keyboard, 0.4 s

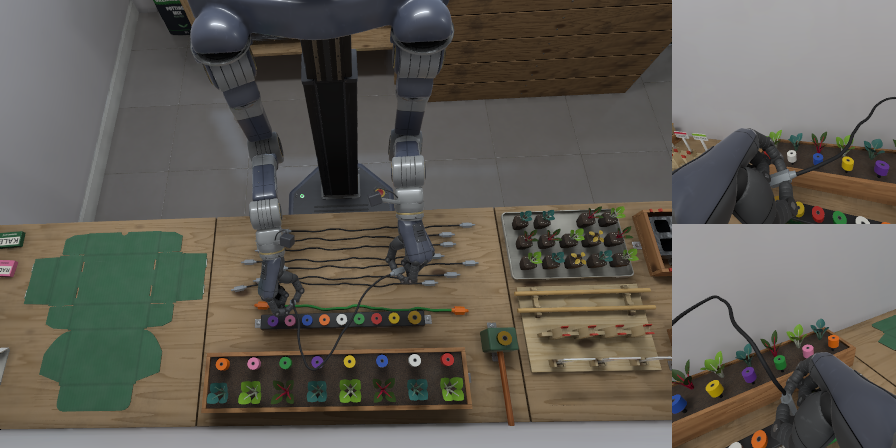R -149 994 183, 57 70 -43, -60 0 -80, 1, tips 18 35 105, 18 59 107, 6 45 63, -10 43 56, -22 42 51. L 88 916 234, -36 81 -46, -54 23 81, 2, tips 18 -34 106, 20 -57 108, 6 -45 63, -10 -43 56, -22 -42 51. Base. Camera 1143, -5 93 37, 100 5 0

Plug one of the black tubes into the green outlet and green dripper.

R> a18 r16 s51 k3 e7 l1 x1 L> a36 f55 s24 q10 j10 x2 thumb 0 -1 0 index -1 1 0
